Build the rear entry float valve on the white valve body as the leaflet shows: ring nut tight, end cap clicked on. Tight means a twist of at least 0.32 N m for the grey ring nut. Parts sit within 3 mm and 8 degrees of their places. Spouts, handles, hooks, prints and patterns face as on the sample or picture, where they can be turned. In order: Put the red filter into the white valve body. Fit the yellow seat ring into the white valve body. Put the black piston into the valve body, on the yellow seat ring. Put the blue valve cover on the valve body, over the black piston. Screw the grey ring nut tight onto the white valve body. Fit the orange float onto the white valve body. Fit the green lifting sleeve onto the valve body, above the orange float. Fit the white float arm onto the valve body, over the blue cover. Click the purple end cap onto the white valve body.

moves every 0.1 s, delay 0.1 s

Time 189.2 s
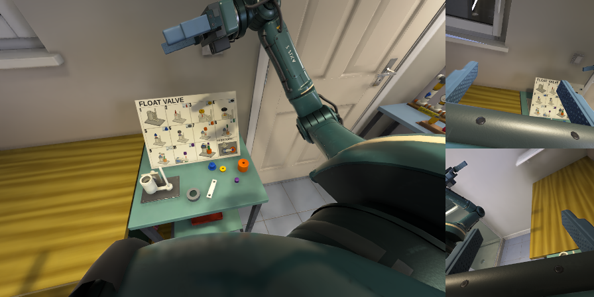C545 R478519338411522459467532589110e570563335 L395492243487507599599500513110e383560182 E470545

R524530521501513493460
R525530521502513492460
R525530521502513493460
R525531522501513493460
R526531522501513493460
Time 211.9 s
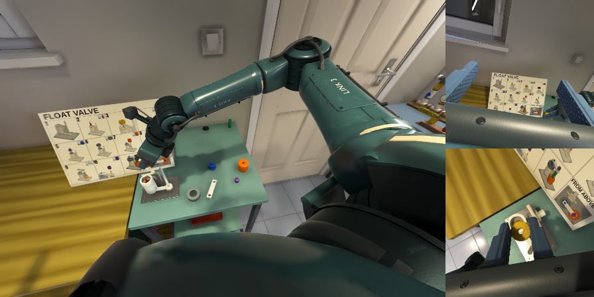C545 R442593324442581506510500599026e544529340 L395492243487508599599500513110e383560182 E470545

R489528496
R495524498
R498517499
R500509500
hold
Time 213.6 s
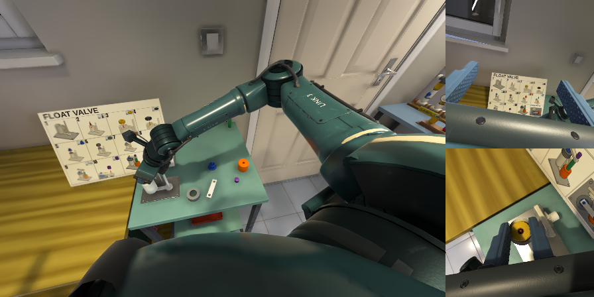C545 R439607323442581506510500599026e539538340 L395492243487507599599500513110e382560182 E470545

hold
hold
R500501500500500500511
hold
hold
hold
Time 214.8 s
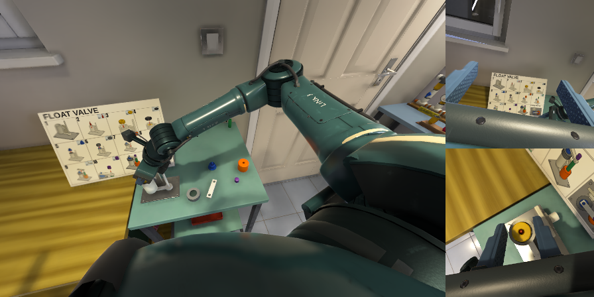C545 R439606323442581506510500599037e539538340 L395492243487507599599500513110e383560182 E470545

hold
R500500500500500500472
hold
hold
hold
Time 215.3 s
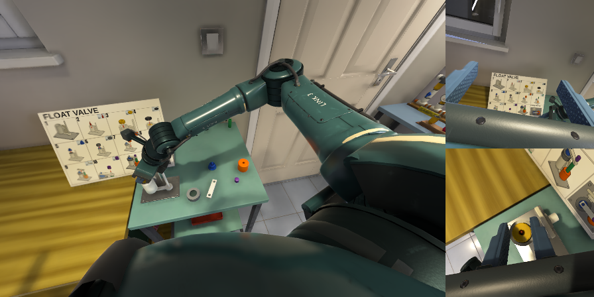C545 R439606323442581506510500599024e539537340 L395492243487507599599500513110e383560182 E470545

hold
hold
hold
R500502500
R500505500e499500500
R500506500e499500500
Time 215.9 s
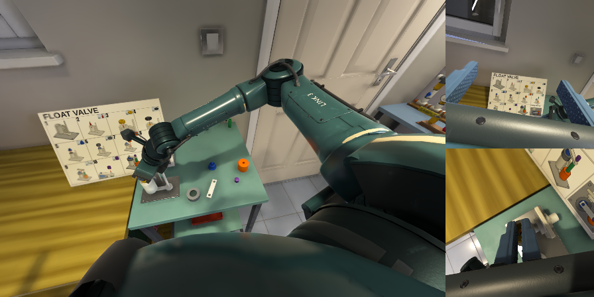C545 R439606323442581506510500599007e539538340 L395492243487507599599500513110e383560182 E470545

R500508500
R500509500
R500509500
R500509500
R500509500
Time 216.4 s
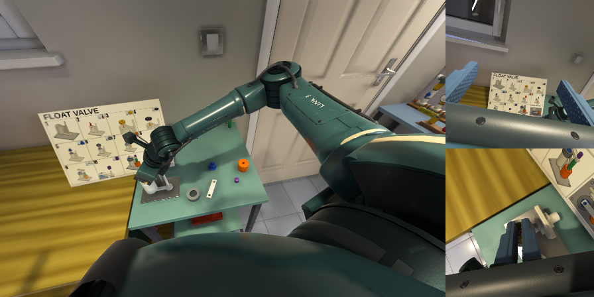C545 R439609323442581506510500599007e539539340 L395492243487507599599500513110e382561182 E470545

R500510500
R500512500499500499497
R500514500
R500516500
R500518500500501499504
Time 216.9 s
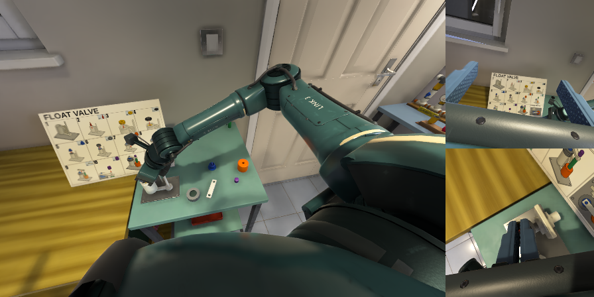C545 R438609323441580506510500600004e539540340 L395492243487507599599500513110e382561182 E470545

R500520500
R500522500
R499502501499500499500
R499502501499500498500
hold
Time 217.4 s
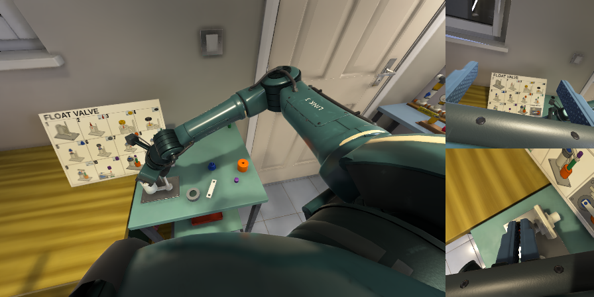C545 R439609323440580507510500599006e540541340 L395492243487507599599500513110e382561182 E470545

hold
hold
hold
R499498500499500498500
R500492501
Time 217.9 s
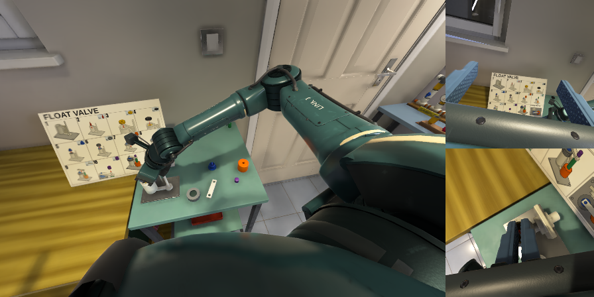C545 R439609323441580506511500599006e539540340 L395492243487507599599500513110e382560182 E470545

R502484506500503500500
R506481514501507501500
R512484527502510502500
R518491538501512502525e522494502
R520496546501513502500e525497502
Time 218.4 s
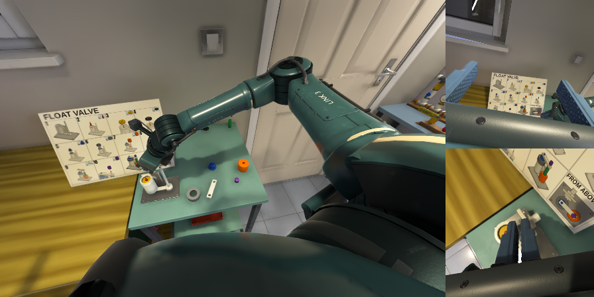C545 R443602332442580514522499597006e544537340 L395492243487507599599500513110e383560182 E470545

R522501548501513502500e524501501
R523506548501512502500e523504500
R523508549502512501500e519507500
R522509548502512501500e516507500
R522510547501512502500e513506499
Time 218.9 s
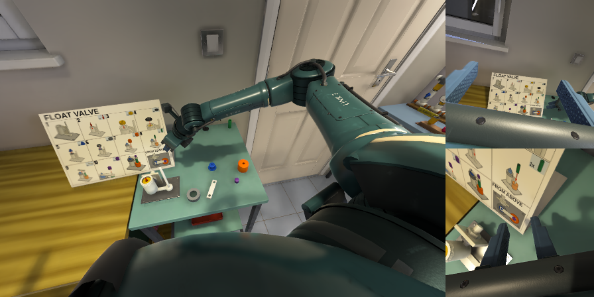C545 R455604359444578530545498589031e556538341 L395492243487507599599500513110e383561182 E470545

R523511547501511502500e510506499
R523511548502511501500
R522513548502511501500
R522514547501511502500
R522514547501512502500
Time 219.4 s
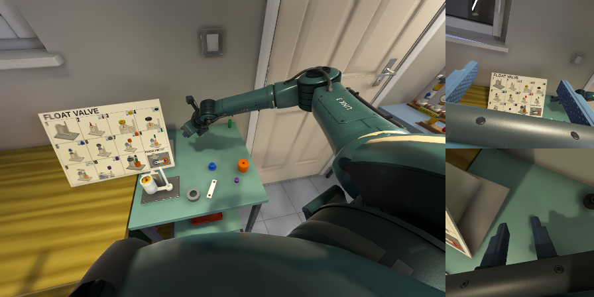C545 R467610386450575543563498577031e562542340 L395492243487507599599500513110e383561182 E470545

R522514546501512502500e495507500
R521514544501512502500
R519513542502512501500
R515512535502510501500
R512510528501509501500
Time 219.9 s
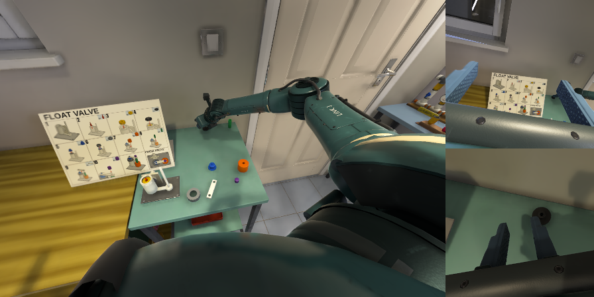C545 R479618410458573555579499561031e559547340 L395492243487507599599500513110e383561182 E470545

R508508518501508501500
R504504510501506501500
R501502504
R500500502
hold
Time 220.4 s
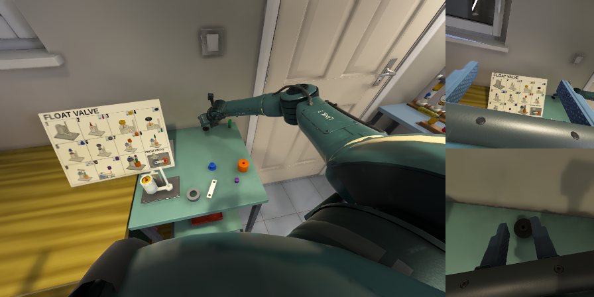C545 R482621417463571560585500553031e554551340 L395492243487507599599500513110e383561182 E470545

hold
R498507504501500500500
R496515508501500501500
R496517507
R498514505
R499511502
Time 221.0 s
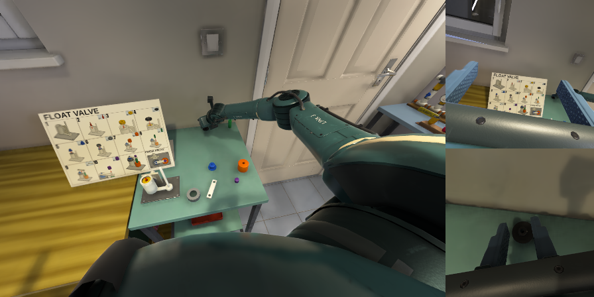C545 R480626420463571560585500553031e550555339 L395492243487508599599500513110e383561182 E470545

R500507500
R500504500
hold
hold
R500500500500501500477
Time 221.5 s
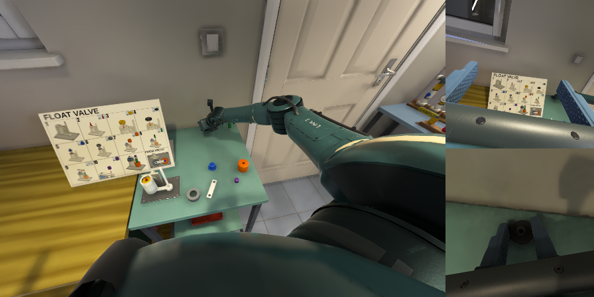C545 R480629420463571560585500553031e547558338 L395492243487507599599500513110e383561182 E470545

hold
R500500500
hold
hold
hold
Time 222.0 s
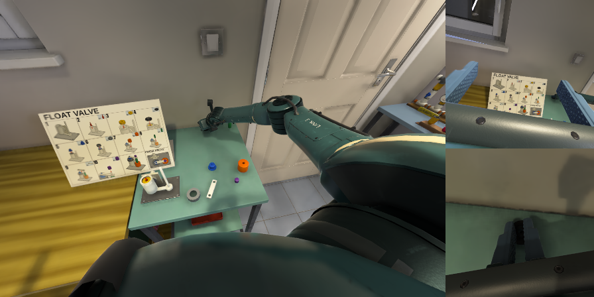C545 R480629420463571560585500552012e547558338 L395492243487507599599500513110e383561182 E470545

R500500500501500500495
hold
R500500500
hold
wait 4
R499494494500496500500
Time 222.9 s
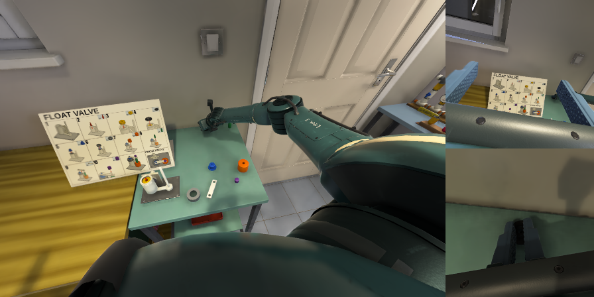C545 R480629420463570561585500552012e547558338 L395492243487507599599500513110e383561182 E470545

R497487488500492500500
R494482479499490500500
R489480469499488500500
R486480463500487500500e522482502
R484480461500486501500e519484501
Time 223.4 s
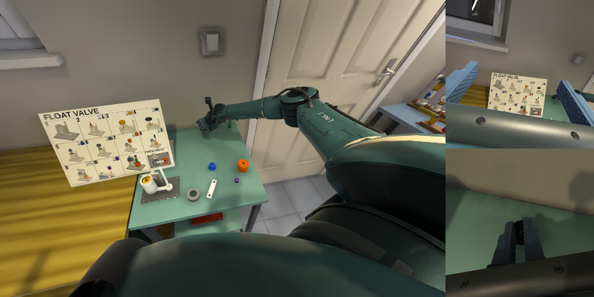C545 R477622411455570555577500564012e556552340 L395492243487507599599500513110e383561182 E470545

R483481460500486500500e515486500
R482482459500487500500e510486500 L500500500
R482483458499487500500e508488500
R482484458499487500500e505491500
R481484458500487500500e503492500
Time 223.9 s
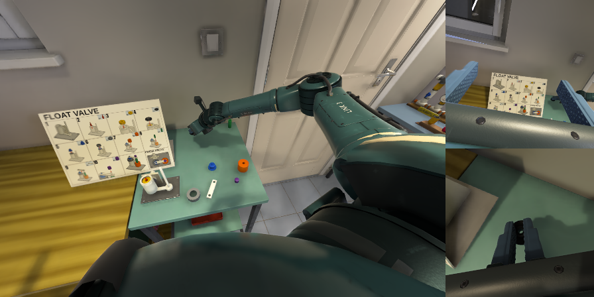C545 R468611389442570542558500581012e564544340 L395492243487507599599500513110e383561182 E470545

R481485458500487500500e499491501
R481487457500487500500e497491501
R481486457500487500500
R481487457500487500500
R481489457499487500500
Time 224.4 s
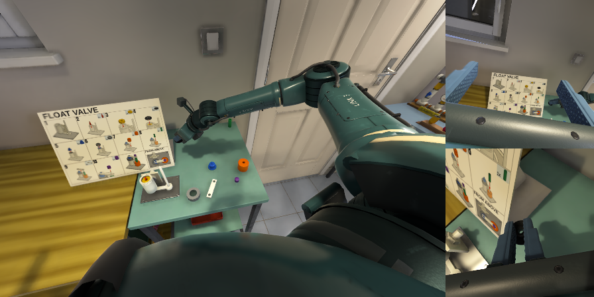C545 R458602365434570526536499593012e564538340 L395491243487508599599500513110e382560182 E470545

R481489457499487500500
R481490457500487501500e487492501
R482493458500487501500
R482495459500486500500
R483498462500486500500
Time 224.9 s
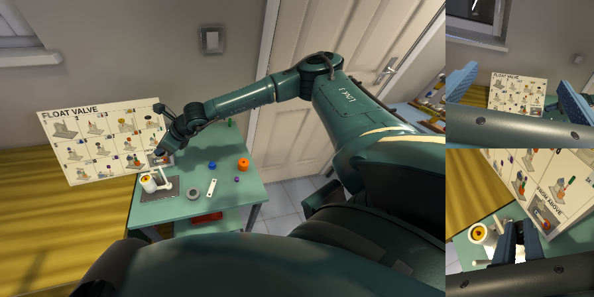C545 R447596341429570509512499599012e558534341 L395490243487507599599500513110e382559181 E470545

R485502465500487500500
R489506472500488500500e483499500
R492509480500490500500e487499500
R496511489500493500500e492502500
R498511495500496500500
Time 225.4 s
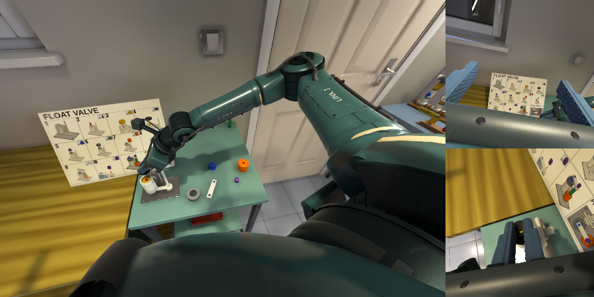C545 R440599324429570492488499599012e549535341 L395492243487507599599500513110e383560182 E470545

R499506498499498500500
hold
R500500500500500500500
hold
hold
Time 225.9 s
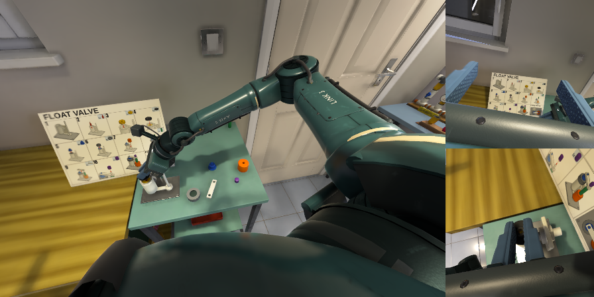C545 R439602322429570489484500599012e547536341 L395492243487507599599500513110e383561182 E470545

hold
R500502501
R499504501501500500500
R499504500
R500504500
R500505501
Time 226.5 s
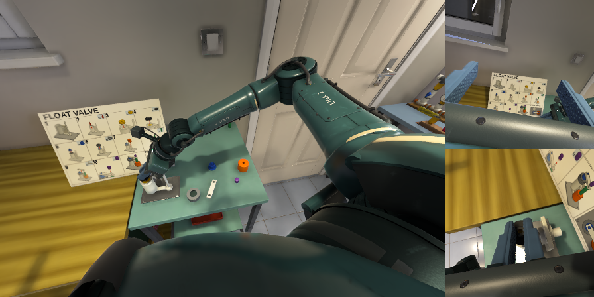C545 R439603322429570489484499599012e547537341 L395492243487507599599500513110e383561182 E470545

R500505501
R500505500
R500504499
R500504500
R500504500
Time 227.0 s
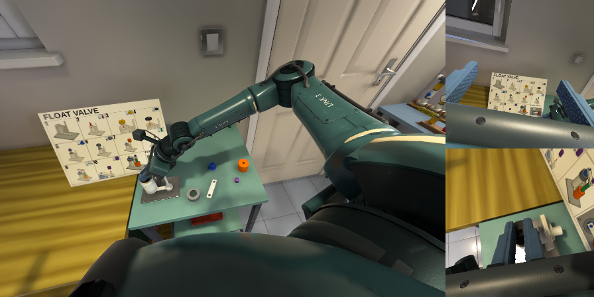C545 R439606322429570490484499599012e546539341 L395492243487507599599500513110e383561182 E470545

hold
R500500500500500500510
hold
hold
R500500500
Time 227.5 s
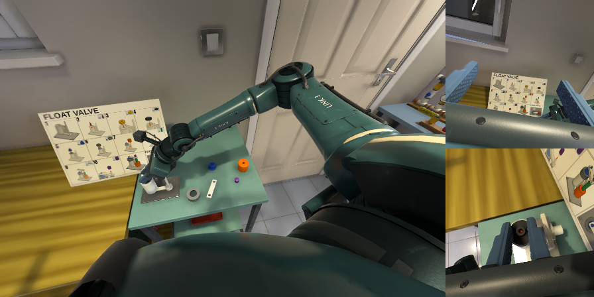C545 R439607322429570489484499599022e546539341 L395492243487507599599500513110e383561182 E470545

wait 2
R500495500
R502490500
R509485501
R517482503e517484500
R526477506e528481499
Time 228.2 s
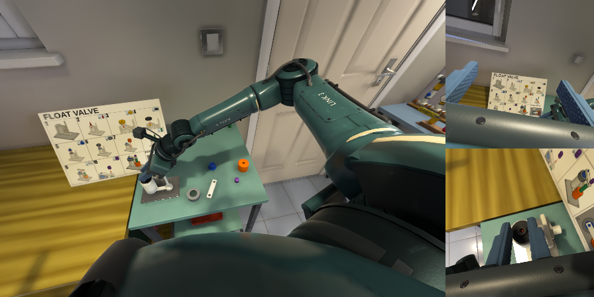C545 R441603323429570490484499599022e549537341 L395492243487507599599500513110e383561182 E470545

R534475508
R540480512499500499500
R542487516500501498520
R542497519500502498500
R542507522500502497500
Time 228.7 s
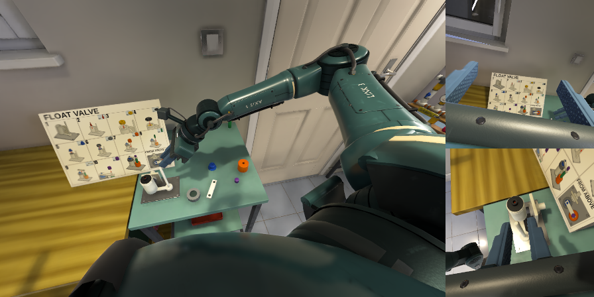C545 R460592329430571490485499599022e570530338 L395492243487507599599500513110e383561182 E470545

R540515524500502497500
R537520525500502497500
R535525525500503496500e521508490
R532528524500503496500
R528528523500503496500
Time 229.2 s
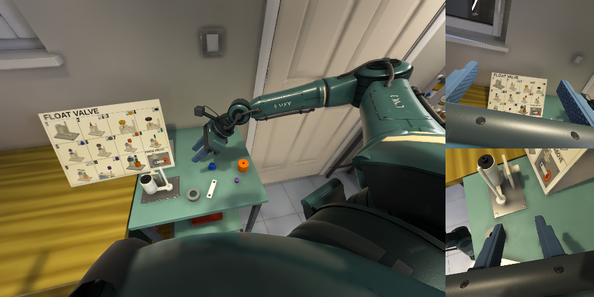C545 R482601342434575493490499599042e588535332 L395492243487507599599500513110e383561182 E470545

R525528521500503496500
R520525517500503496500
R515521513500503496500
R509516508500503496500
R505511505500502497500
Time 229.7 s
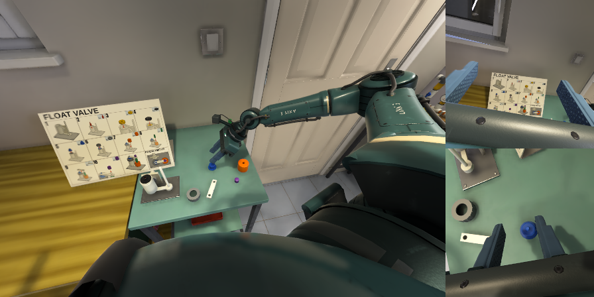C545 R494615352439579497495500600042e592540330 L395492243487507599599500513110e383561182 E470545

hold
hold
R500500500
hold
R499501500
R496507499
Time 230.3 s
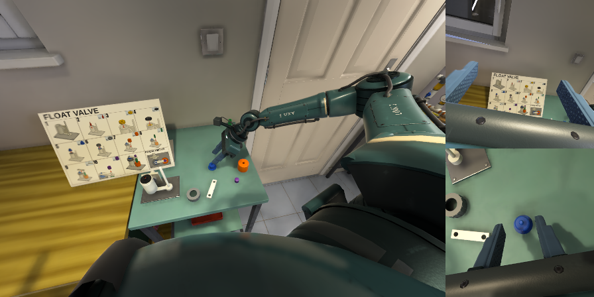C545 R496618354441581498497500600042e591541330 L395492243487507599599500513110e383561182 E470545

R493514499501501500500
R492519500
R494520501
R496517500e489505505
R498513500
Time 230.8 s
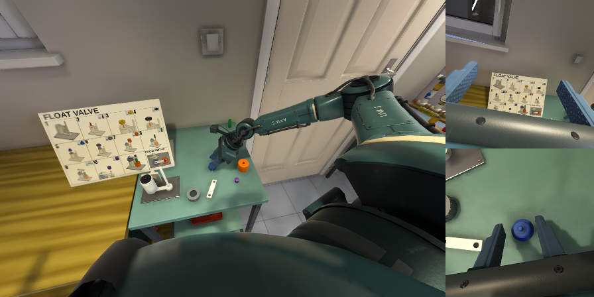C545 R492626354441581499498500600042e587544333 L395492243487507599599500513110e383561182 E470545

R499509500
R501507500
hold
hold
R499500500500500500475
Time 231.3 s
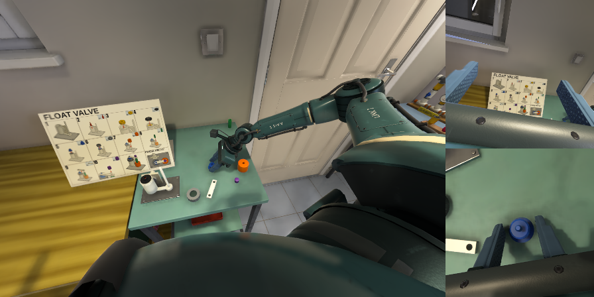C545 R492630354441581499498500600042e584545333 L395492243487507599599500513110e383561182 E470545

hold
R500500500
hold
hold
hold
R500500500500500500493
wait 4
R497490498500498500500
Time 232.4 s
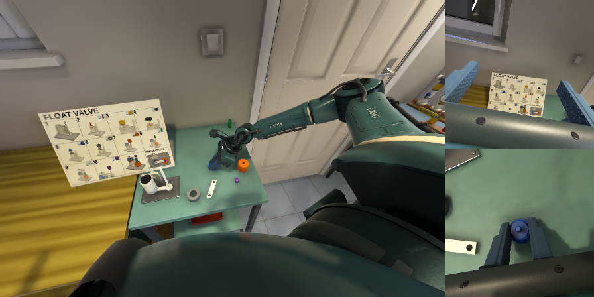C545 R492630354441581499498500600024e584545334 L395492243487507599599500513110e383561182 E470545

R492479495500495500500
R485470491500494500500
R478464487500493500500
R473463484500492499500
R470463482500492500500e481483507
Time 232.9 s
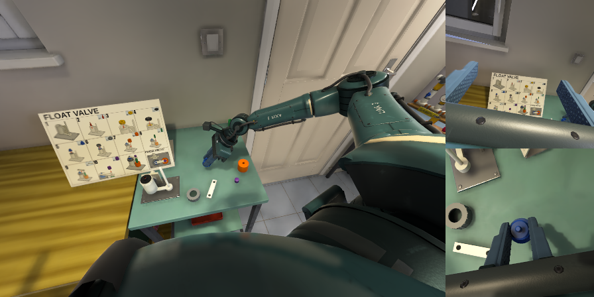C545 R486618350441581494489499599024e583541334 L395492243487507599599500513110e383561182 E470545

R469465481500492500500
R468467480500492500500
R466468480500492500500
R465470480500491500500
R463473479500491500500
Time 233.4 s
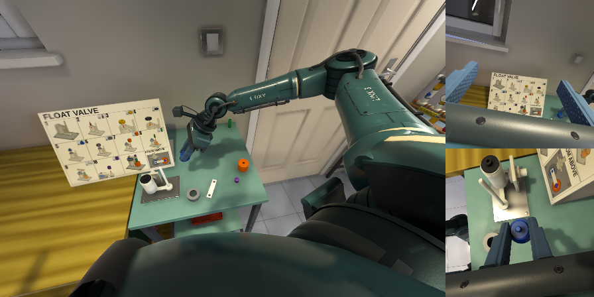C545 R466597338444581484472499596024e567531339 L395492243487507599599500513110e383560182 E470545

R462477478499491501500e463490504
R462485478500490501500
R463494478500490500500
R469507481500491500500
R477518487500493501500
